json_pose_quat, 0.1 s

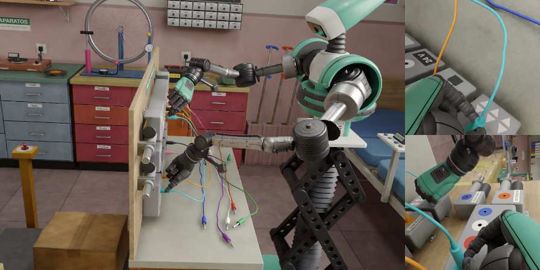R 598 76 1135, 64 7 -77, -11 99 1, 0, tips 16 43 122, 18 53 124, 6 45 64, -10 42 57, -22 41 52. L 593 268 928, 67 36 -65, 2 86 50, 1, tips 18 -36 124, 17 -58 125, 6 -45 62, -10 -43 56, -22 -41 51. Base. Camera 562 1454 1590, -6 -93 -36, -100 4 6
{"right": {"position": [0.598, 0.076, 1.135], "rotation": [0.340, -0.048, 0.939, 0.022], "gripper": 0.000, "thumb": [0.016, 0.043, 0.122], "index": [0.018, 0.053, 0.124], "middle": [0.006, 0.045, 0.064], "ring": [-0.010, 0.042, 0.057], "little": [-0.022, 0.041, 0.052]}, "left": {"position": [0.593, 0.268, 0.928], "rotation": [0.342, 0.104, 0.903, 0.238], "gripper": 0.001, "thumb": [0.018, -0.036, 0.124], "index": [0.017, -0.058, 0.125], "middle": [0.006, -0.045, 0.062], "ring": [-0.010, -0.043, 0.056], "little": [-0.022, -0.041, 0.051]}, "base": [0.000, 0.000, 0.000]}

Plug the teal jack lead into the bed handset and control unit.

{"right": {"position": [0.602, 0.074, 1.124], "rotation": [0.335, -0.048, 0.941, 0.018], "gripper": 0.007, "thumb": [0.015, 0.029, 0.125], "index": [0.015, 0.064, 0.126], "middle": [0.006, 0.044, 0.070], "ring": [-0.010, 0.041, 0.062], "little": [-0.021, 0.039, 0.058]}, "left": {"position": [0.603, 0.271, 0.927], "rotation": [0.345, 0.102, 0.902, 0.239], "gripper": 0.000, "thumb": [0.020, -0.072, 0.105], "index": [0.023, -0.022, 0.104], "ring": [-0.011, -0.043, 0.056], "little": [-0.021, -0.042, 0.051]}}
